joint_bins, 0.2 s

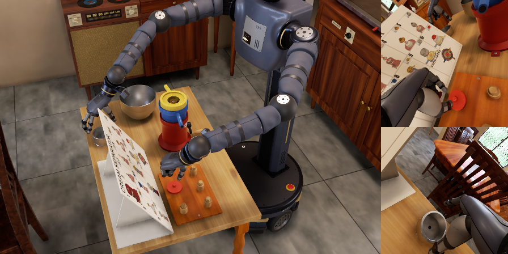R joints 86 13 -115 42 83 -39 41, 772 -159 83, 0 0 -100, 100 0 0, 96, tips 15 -12 123, 24 106 124, 6 106 125, -10 40 67, -21 39 61. L joints 75 36 -85 50 114 -56 -57, 680 248 83, -1 0 -100, -50 86 0, 11, tips 15 -29 124, 15 -65 125, 6 -44 74, -10 -40 66, -21 -39 59. Torso joints 706. Base. Camera 1229 1145 1228, -43 -62 -66, -82 57 0

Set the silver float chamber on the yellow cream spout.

121 125 130 120 127 132 125 255 128 128 128 128 128 128 128 128 128 128 128 127 127 128 127 128 128 128 128 128 128 128 28 128 128 128 128 128 128 128 128 128 128 128 128 128 128 128 128 128 128 128
